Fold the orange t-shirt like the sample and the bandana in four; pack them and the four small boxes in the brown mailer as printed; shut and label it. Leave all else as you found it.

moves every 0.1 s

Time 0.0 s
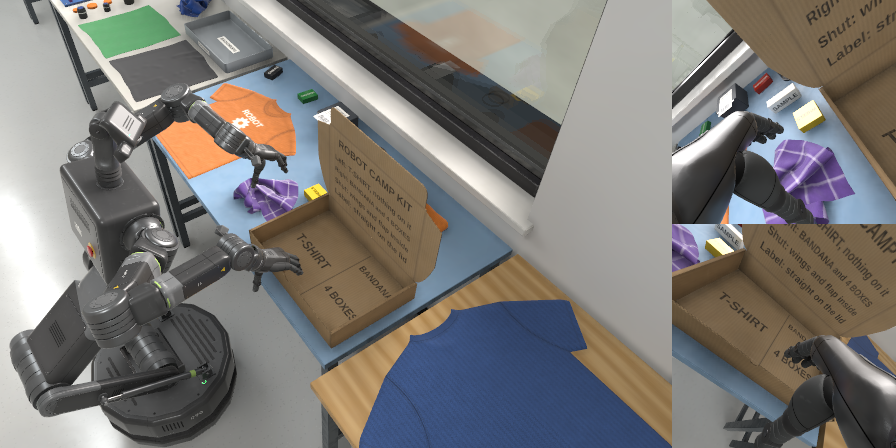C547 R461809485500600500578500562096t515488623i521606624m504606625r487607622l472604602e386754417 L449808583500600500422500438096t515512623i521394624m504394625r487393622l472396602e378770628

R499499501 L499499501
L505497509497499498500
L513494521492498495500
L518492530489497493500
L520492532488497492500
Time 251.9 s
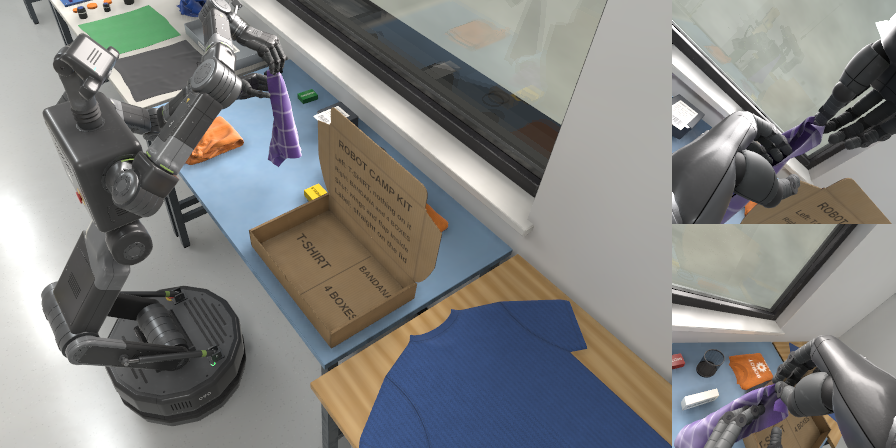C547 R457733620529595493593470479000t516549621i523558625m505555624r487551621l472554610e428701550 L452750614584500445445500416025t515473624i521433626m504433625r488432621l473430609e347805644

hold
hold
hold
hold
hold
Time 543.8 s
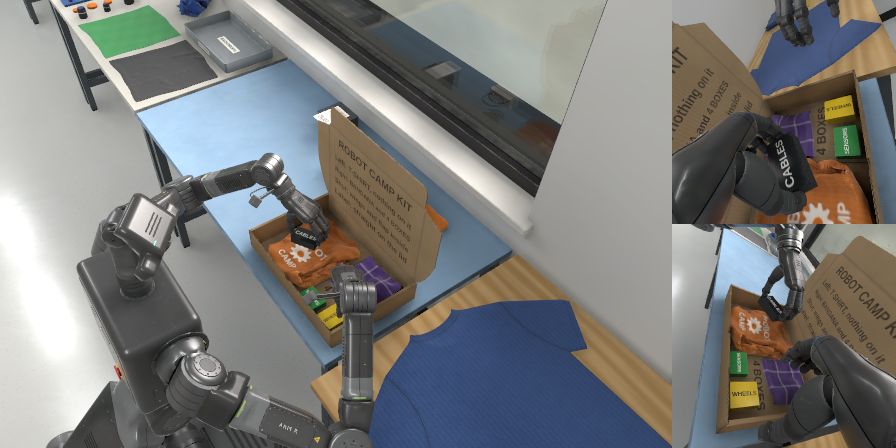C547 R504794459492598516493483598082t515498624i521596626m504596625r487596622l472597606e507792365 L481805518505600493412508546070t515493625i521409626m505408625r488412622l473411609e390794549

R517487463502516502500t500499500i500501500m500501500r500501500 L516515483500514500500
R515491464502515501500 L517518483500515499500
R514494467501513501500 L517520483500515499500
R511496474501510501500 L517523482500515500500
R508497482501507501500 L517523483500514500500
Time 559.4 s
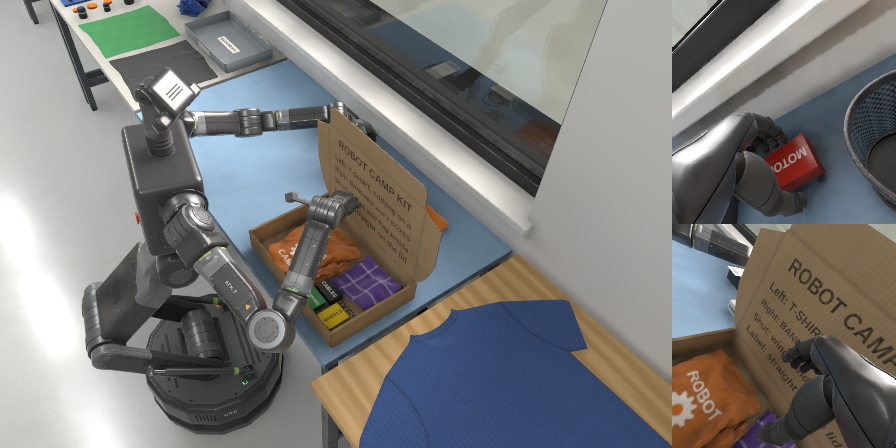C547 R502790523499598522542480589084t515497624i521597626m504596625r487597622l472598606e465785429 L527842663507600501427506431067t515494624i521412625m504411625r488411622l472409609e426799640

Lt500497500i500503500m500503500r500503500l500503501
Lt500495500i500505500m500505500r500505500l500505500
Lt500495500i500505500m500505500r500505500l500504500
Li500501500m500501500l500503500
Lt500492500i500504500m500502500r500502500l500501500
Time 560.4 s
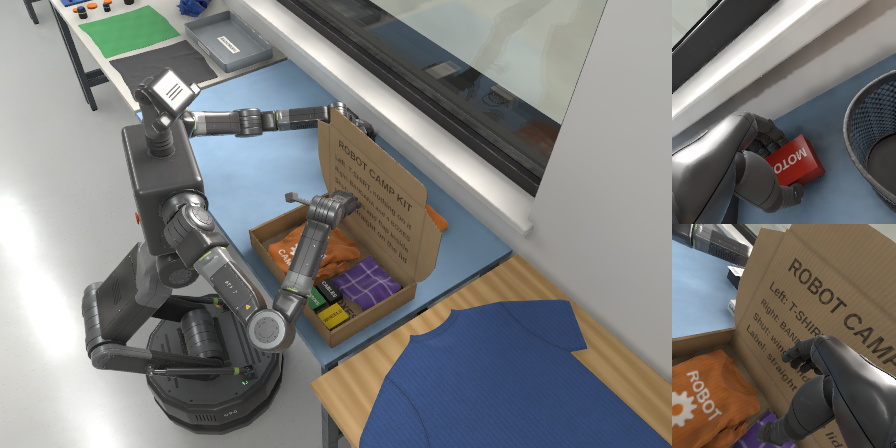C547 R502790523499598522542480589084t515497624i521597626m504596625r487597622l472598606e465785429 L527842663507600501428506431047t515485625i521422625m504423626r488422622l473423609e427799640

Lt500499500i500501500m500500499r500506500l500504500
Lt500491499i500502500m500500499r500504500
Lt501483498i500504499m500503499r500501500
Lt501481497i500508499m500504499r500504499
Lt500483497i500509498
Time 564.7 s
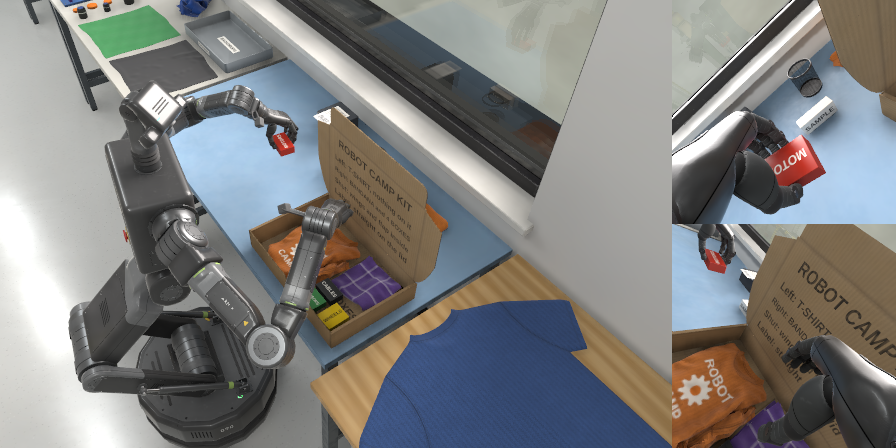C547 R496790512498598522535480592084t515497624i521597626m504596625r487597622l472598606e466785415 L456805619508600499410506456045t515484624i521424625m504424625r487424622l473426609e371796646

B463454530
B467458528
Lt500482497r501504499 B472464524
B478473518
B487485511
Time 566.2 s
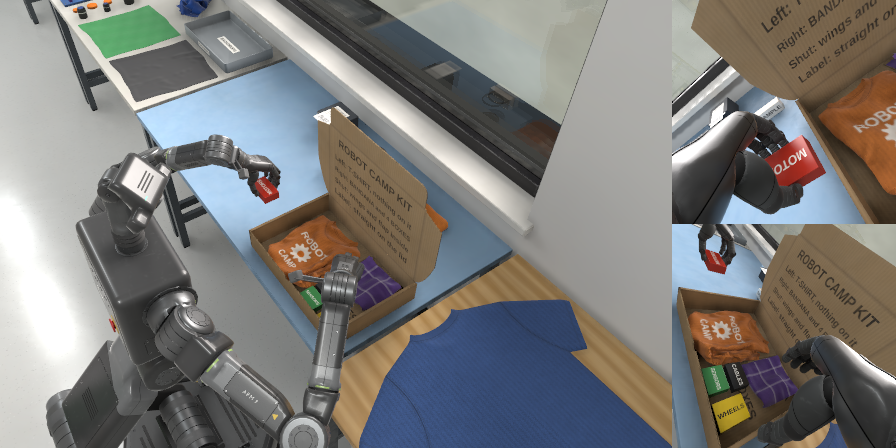C547 R504790465495598521522480596084t515497624i521597626m504596625r487597622l472598606e488785365 L449805565507600500418506444045t515484624i521424625m504424625r488424622l473426609e361796579

B490453507
B492462506
B494472505
B497484503
hold
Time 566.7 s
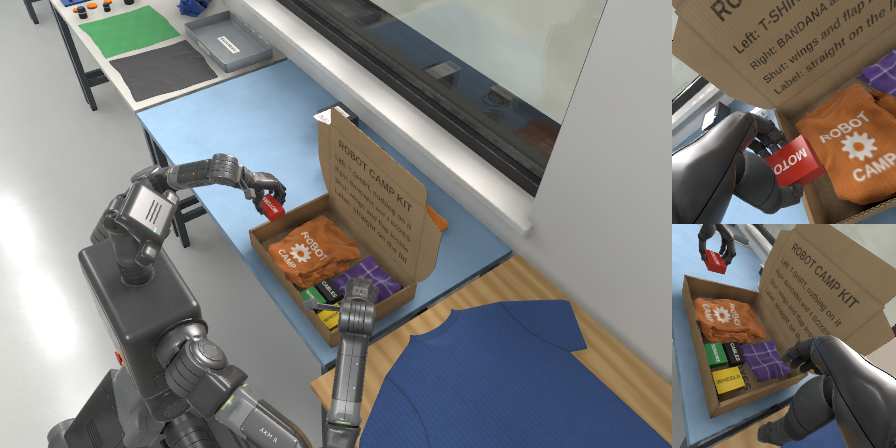C547 R511790449494597522520480596084t515497624i521597626m504596625r487597622l472598606e497785350 L454805548507600501419506442045t515484624i521424625m504424625r488424622l473426609e365796561

Lt501482497r500503500
hold
hold
hold
hold
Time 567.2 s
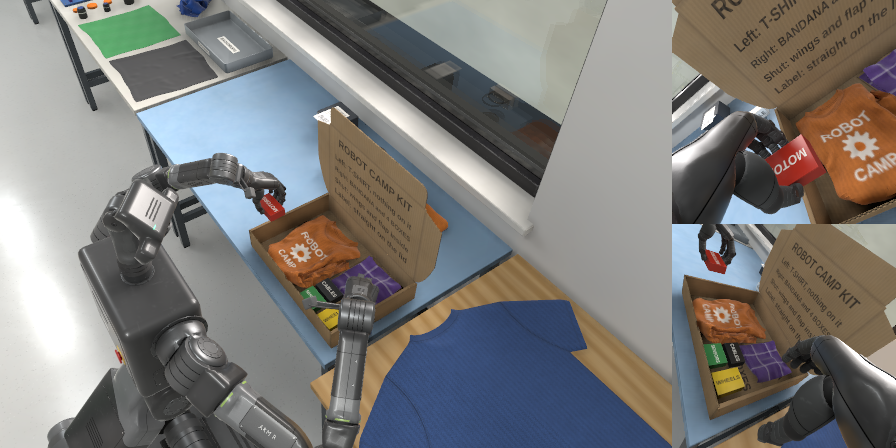C547 R511790450494598521520480596084t515497624i521597626m504596625r487597622l472598606e497785350 L454805549507600500419506442045t515484624i521424625m504424625r487424622l473426609e365796561

hold
hold
R505499497501501502500t500501500i500499500l500501499 L504499496
R513499492502503505500t500503500i500498500m500498500r500499500l500501500 L510499489
R522498488504504508500t500504501i500499500m500499500r500498500l500498501 L517499483500501500500
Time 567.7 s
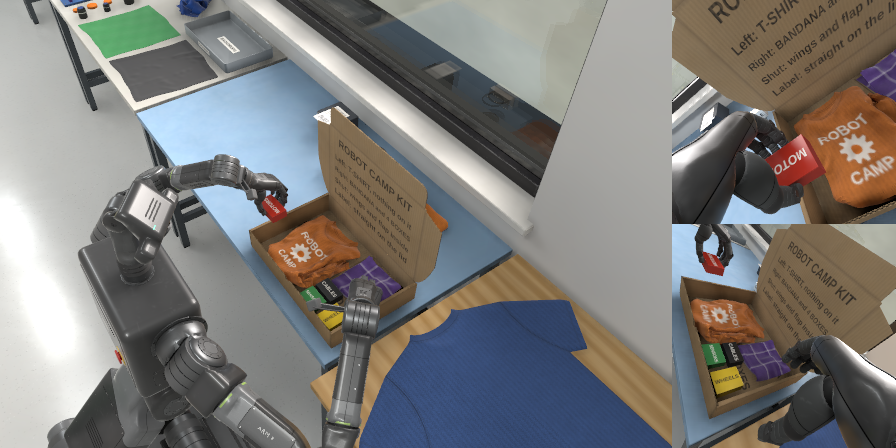C547 R513790449491597523522480595082t515498624i521595626m504596625r487596622l472598605e496785348 L456805547507600500419506442045t515484624i521424625m504424625r487424622l473426609e369797560

R528497485505505510500t500509501i500497500m500497500r500496500l500495502 L522500478
R534496484505506511500t500502500i500497500m500496500l500498501 L526500474500501500500
R536495485505507512500t500502500i500499500m500499500r500496500l500497501 L528500472
R535494487506507513500t500498499i500499500m500498500r500499500l500497502 L528501472500501500500
R534493490506508514500t500502500i500496500m500495500r500496500l500494502 L528502472
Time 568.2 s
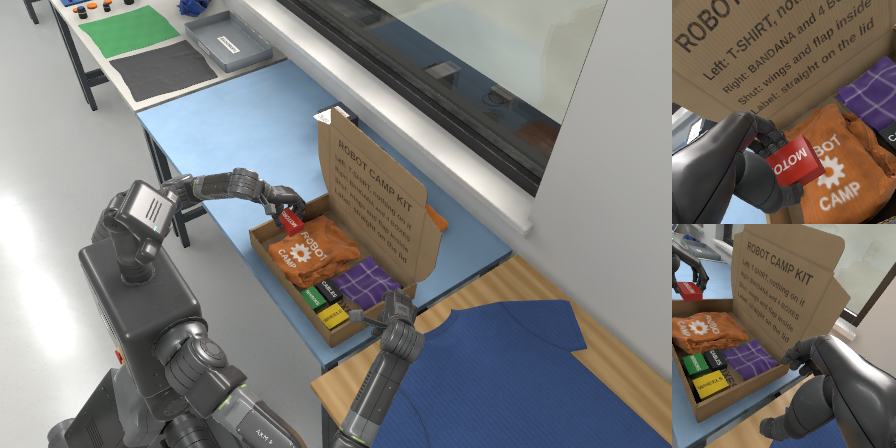C547 R531788441474590534537477590074t515503625i521593626m504593625r488592622l472593608e495785347 L470806533507600500418506444045t515484624i521424625m504424625r487424622l473426609e389800556

R532491494506508513500t500503500i500496500r500496500 L527502472500501500500
R529491498506507513500t500504500i500496500m500495500l500495501 L527502471
R526490503506507513500i500496500m500496500r500496500 L527502472500502499500
R523490508506507513500t500503500i500496500m500496500r500496500l500497500 L526502472
R521490512505507513500t500503500i500496500m500497500r500496500 L525502473
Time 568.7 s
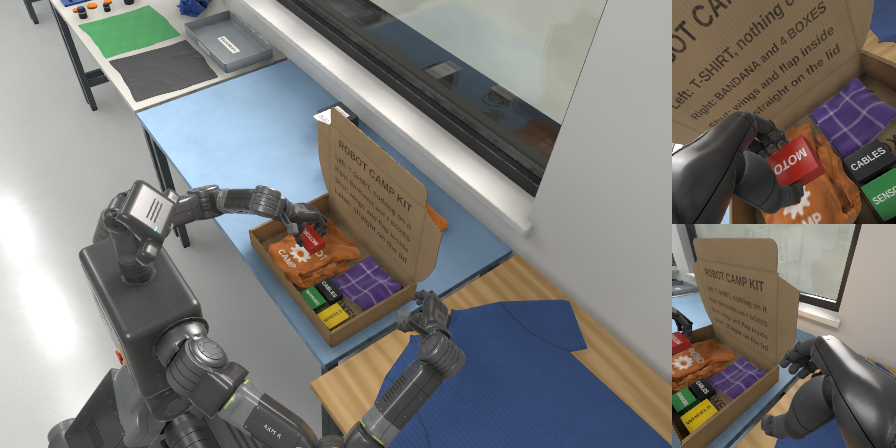C547 R546783441458577548555479581063t515507625i521586626m504585625r488586622l472586609e500788356 L485807518507600500416506445045t515484624i521424625m504424625r487424622l473426609e407801547

R520488515506508513500t500502500i500499500m500499500r500496500l500498500 L525503472500501499500e528496482
R520486516506508513500t500508500i500497500m500498500 L525505472
R521484516506508513500t500503500i500496500m500496500r500497500l500498500 L525505473e525492483
R521482517506508512500t500500499i500500499m500499500 L524507473e523484488
R522481519506507512500t500504500i500497500m500497500r500498500l500497500 L524509473e522481489
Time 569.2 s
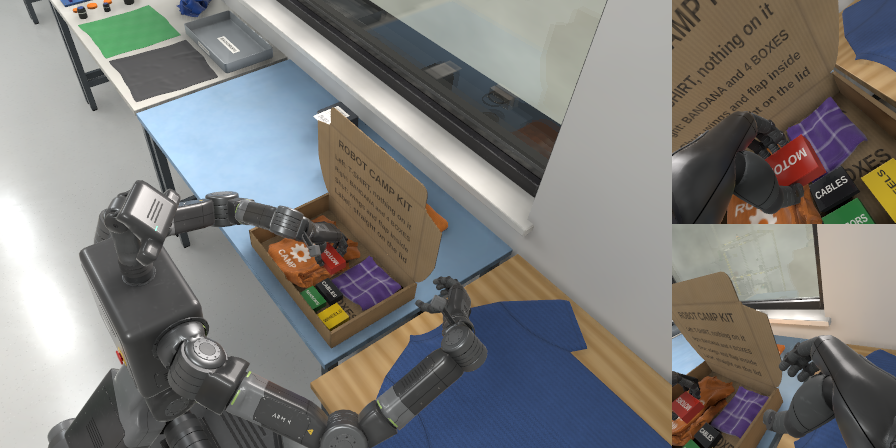C547 R558775450449559562570486570053t515513624i521582625m504581625r488581622l472583609e506787369 L500811503507600500416506446045t515484624i521424625m504424625r487424622l473426609e421797538

R523479520506507513500t500502500 L524513473e521489483
R522478519506508513500t500503500i500498500m500499500r500498500l500498500 L523515474e519498477
R521479519505507512500t500508499i500495499m500497499 L521515475e517503476
R519480517505506510500t500501500i500499500m500499500r500498500l500498500 L518514477
R514484514504505508500t500505500i500497500m500498500 L514511483
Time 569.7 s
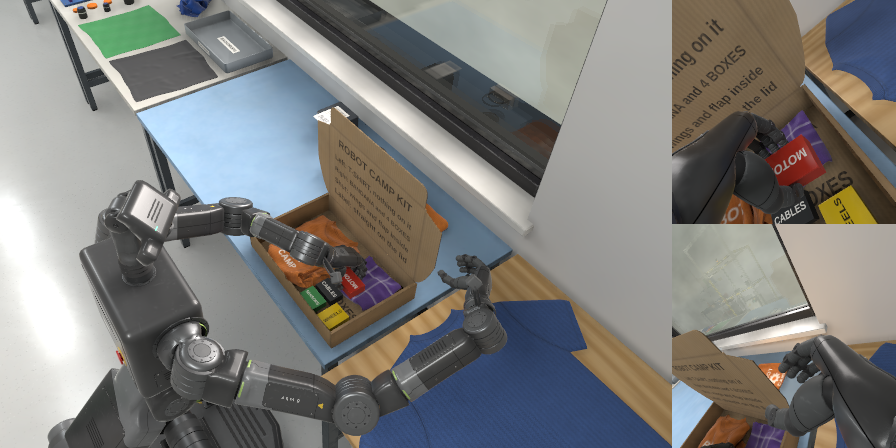C547 R570764461445539574579497561043t515519624i521577625m504578625r488578622l472580609e511779384 L512819489507600500416506446045t515484624i521424625m504424625r487424622l473426609e431795527

R509488510502504506500t500498500i500499500 L509507489
R504492506501503503500i500499500 L504503494
hold
hold
hold
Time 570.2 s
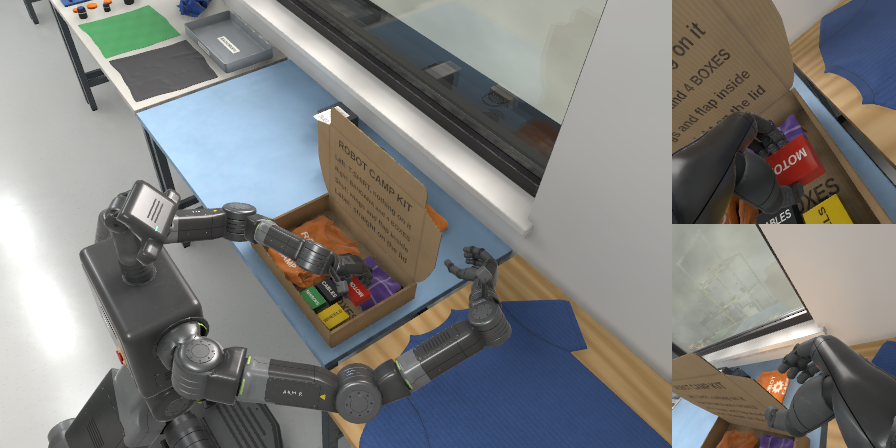C547 R573761464446534577582500557044t515517624i521577625m504577625r488578622l472579609e512777387 L515821486508600500416506446045t515484624i521424625m504424625r487424622l473426609e433795524

hold
hold
L498499501
hold
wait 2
L501505502
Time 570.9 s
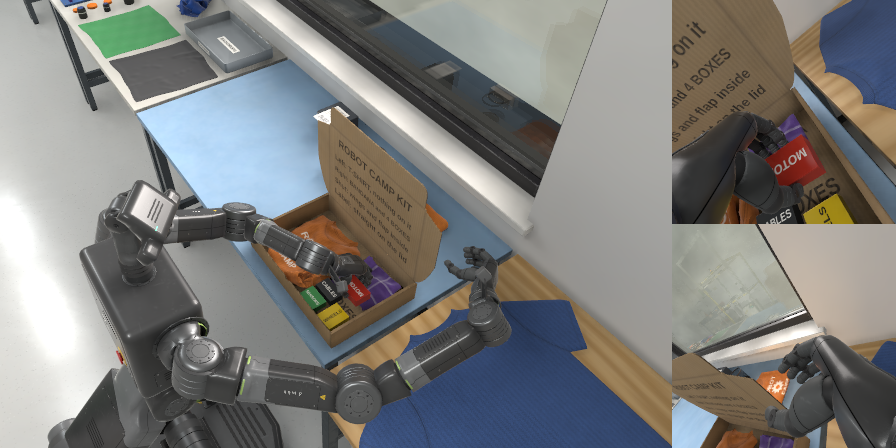C547 R574761464446534577582500557044t515517624i521577625m504577625r488578622l472579609e512777387 L515822486508600500416507446045t515484624i521424625m504424625r487424622l473427609e432795524

L503512502
L501519502
L499522500
L498523500
L499520500
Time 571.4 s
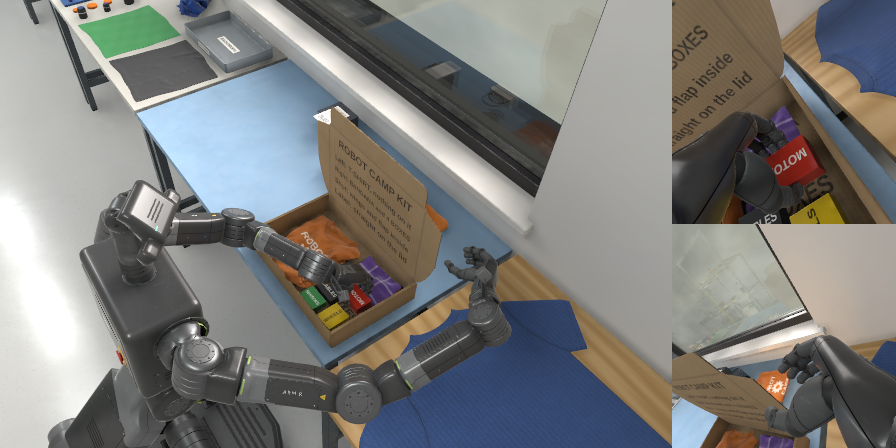C547 R574761464446534577582500557044t515517624i521577625m504577625r488578622l472579609e512777387 L516833486508600500416506446045t515484624i521424625m504424625r487424622l473426609e431800523

L499517500e498505499
L499514500
L498511501
L498509500
L499506500
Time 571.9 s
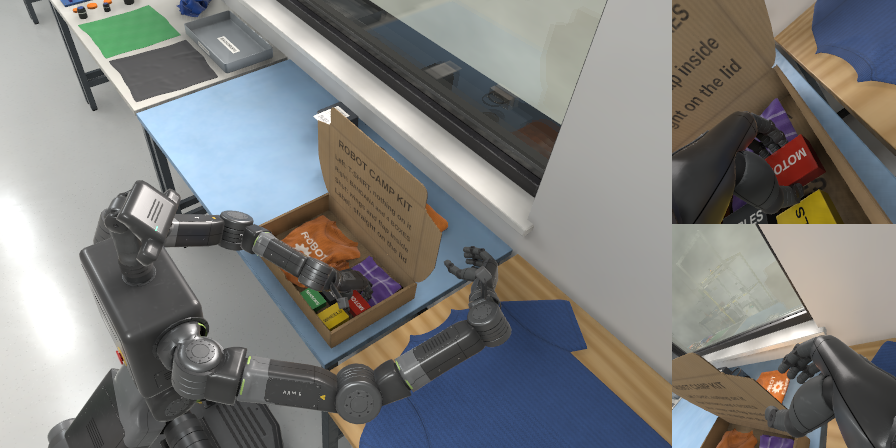C547 R573761464446534577582500557044t515517624i521577625m504577625r488578622l472579609e512777387 L516839486508600500416507446045t515484624i521424625m504424625r487424622l473426609e429803523

L499507500
hold
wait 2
Lt499486498i499507499m501504499
L499500501t500495500i500502500m500501500r500501500
Lt500501500i500499500m500499500r500499500l500499500
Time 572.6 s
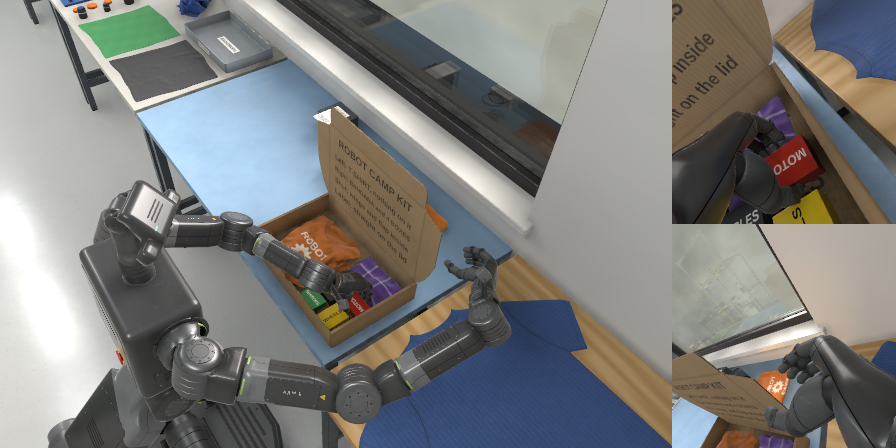C547 R573761464446534577582500557044t515517624i521577625m504577625r488578622l472579609e512777387 L517841487508600500416507446046t515485624i520424625m504424625r487424622l473426609e429804522

Lt500501500r500498500l500498500
Lt500501500i500498500m500498500r500497500l500497500
Lt500502500i500497500m500497500r500497500l500497500
Lt500502500i500497500m500497500r500497500l500497500
Lt500502500
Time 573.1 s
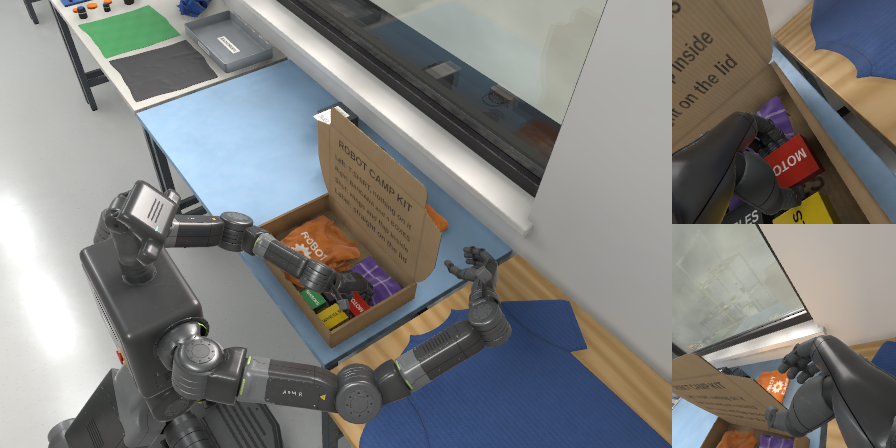C547 R574761464446534577582500557044t515517624i521577625m504577625r488578622l472579609e512777387 L517842487508600500416506446052t515487624i521420625m504420625r487421622l473423609e429804522

Lt500502500
hold
hold
L500497501496500505500
L501495502493500510500
L502493502492500512500t500499500r500498500l500497500e511483497
